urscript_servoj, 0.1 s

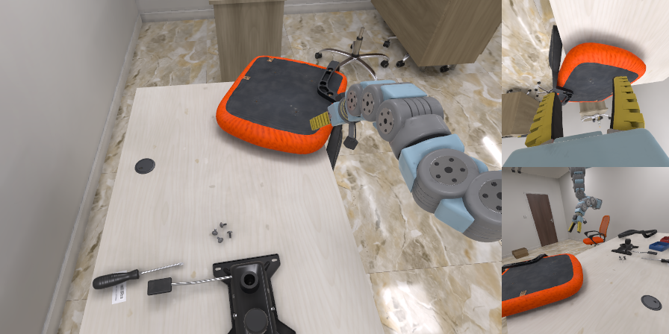R joints -31 -4 -36 37 -67 -21 -7, 494 64 239, 56 -17 -81, 28 96 -1, 80. Torso joints 452. Base. Camera 47 593 854, 54 -32 -78, -52 -85 -2
servoj([-0.5337, -0.0656, -0.6321, 0.6385, -1.1723, -0.3633, -0.1236])
rq_move(33)
set_torso([0.452])
set_base([0.000, 0.000, 0.0000])

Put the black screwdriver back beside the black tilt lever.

halt
